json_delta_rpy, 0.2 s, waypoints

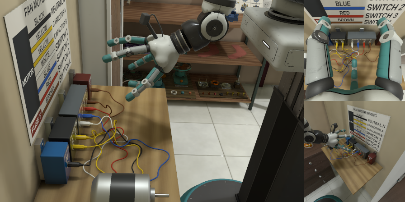R 531 157 208, 83 2 -56, -44 -59 -67, 129, tips 0 -92 146, 86 -28 147, 53 73 147, -21 29 148, -86 -27 146. Base. Camera 492 847 556, -4 -85 -53, -100 1 7

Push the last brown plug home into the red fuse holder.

{"done": true}
